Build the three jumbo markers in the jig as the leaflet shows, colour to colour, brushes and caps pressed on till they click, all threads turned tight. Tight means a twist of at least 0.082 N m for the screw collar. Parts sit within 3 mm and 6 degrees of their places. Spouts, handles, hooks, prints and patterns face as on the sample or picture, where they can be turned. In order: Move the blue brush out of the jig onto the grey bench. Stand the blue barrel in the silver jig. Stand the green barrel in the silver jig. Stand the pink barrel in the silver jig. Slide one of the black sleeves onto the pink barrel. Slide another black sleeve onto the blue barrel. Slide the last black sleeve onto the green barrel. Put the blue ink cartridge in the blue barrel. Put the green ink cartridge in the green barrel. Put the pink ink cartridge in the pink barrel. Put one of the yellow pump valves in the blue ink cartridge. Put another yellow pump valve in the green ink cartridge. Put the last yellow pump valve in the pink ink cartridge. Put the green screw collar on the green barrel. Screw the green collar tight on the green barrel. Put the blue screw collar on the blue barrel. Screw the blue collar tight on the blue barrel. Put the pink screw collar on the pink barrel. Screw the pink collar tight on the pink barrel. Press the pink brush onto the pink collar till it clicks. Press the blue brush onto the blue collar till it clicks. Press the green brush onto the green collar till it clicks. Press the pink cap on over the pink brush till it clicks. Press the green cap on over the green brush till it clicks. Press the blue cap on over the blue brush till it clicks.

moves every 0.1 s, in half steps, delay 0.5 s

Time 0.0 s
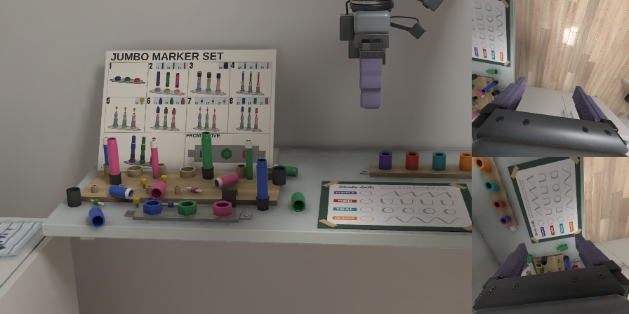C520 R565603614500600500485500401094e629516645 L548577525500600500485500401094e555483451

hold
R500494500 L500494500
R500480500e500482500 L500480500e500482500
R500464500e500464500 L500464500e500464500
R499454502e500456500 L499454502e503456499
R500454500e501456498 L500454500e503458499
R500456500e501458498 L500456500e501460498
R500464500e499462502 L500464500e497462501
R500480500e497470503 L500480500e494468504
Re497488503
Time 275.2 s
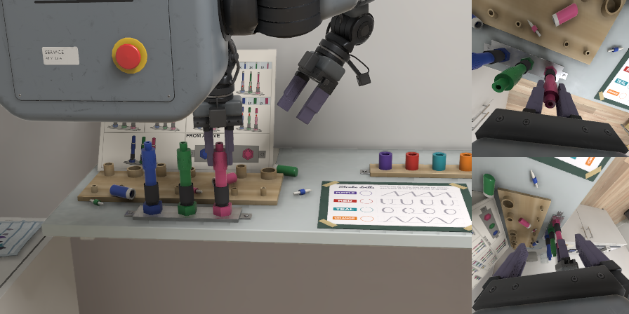C520 R525610620442579481532500405094e584523565 L488629602500600501600500492027e429514611

L498500499501614503500e503500499
L502500501500614500500e503496497
L502500501500616500500e500498500
L500500500500616500500e500502500
L500500500499616502500e503498497
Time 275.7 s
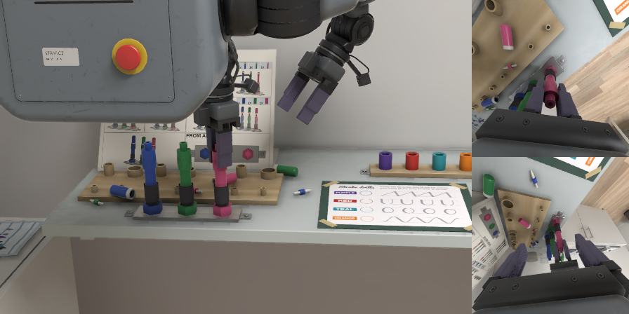C520 R525610620442579481532500405094e584523565 L488629602500600501538500408028e429513610

L500500500499612502500e500500500
L501502498500592500500
L500502500500566500500
L500500500500534500500
L500500500500512500500
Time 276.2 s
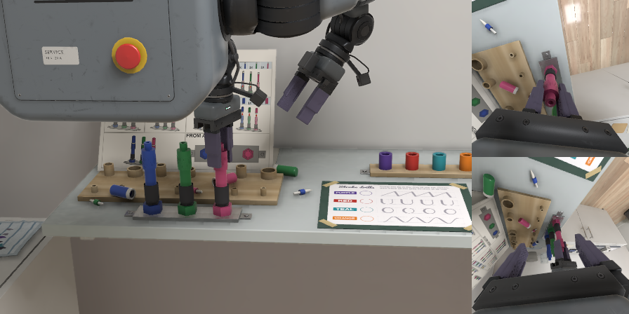C520 R525610620442579481532500405094e584523565 L488629602500600501436501423028e430513610

L500500500500504500490
hold
hold
hold
hold
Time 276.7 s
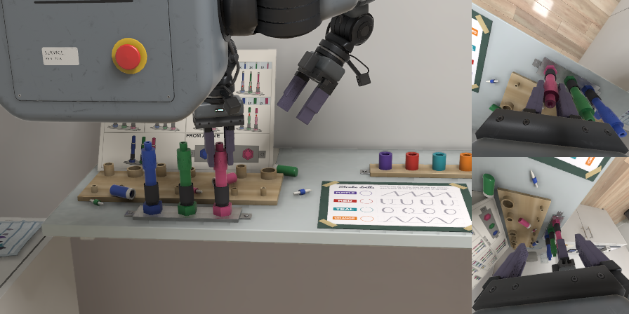C520 R525610620442579481532500405094e584523565 L488629602500600501401500484027e431512609

hold
hold
L500500500500502500511
hold
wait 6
L499500502498474499500
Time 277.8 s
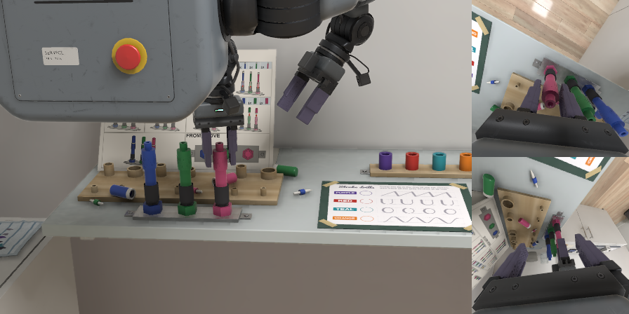C520 R525610620442579481532500405094e584523565 L488629602500600501401500486038e431511609

L497500501498446499500
L497500501498424499500
L502500501500406500500
L502500501500400500500
L500500500500400500500
L497500501500400500500
L500500500500400500500
